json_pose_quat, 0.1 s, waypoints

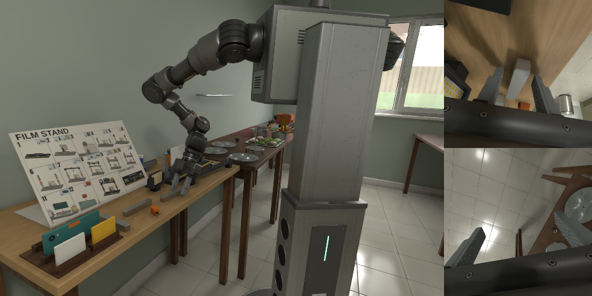R 544 -250 369, 0 0 -100, 0 100 0, 110. L 177 434 18, -37 34 -86, -67 -75 -1, 46. Camera -754 396 417, 96 -14 -23, -13 -99 4
{"right": {"position": [0.544, -0.250, 0.369], "rotation": [0.000, 0.000, -1.000, 0.000], "gripper": 0.110}, "left": {"position": [0.177, 0.434, 0.018], "rotation": [0.096, -0.902, 0.344, 0.243], "gripper": 0.046}}

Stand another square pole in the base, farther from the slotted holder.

{"right": {"position": [0.544, -0.249, 0.369], "rotation": [0.000, -0.004, -1.000, 0.000]}, "left": {"position": [0.178, 0.433, 0.018], "rotation": [0.093, -0.901, 0.345, 0.246], "gripper": 0.006}}
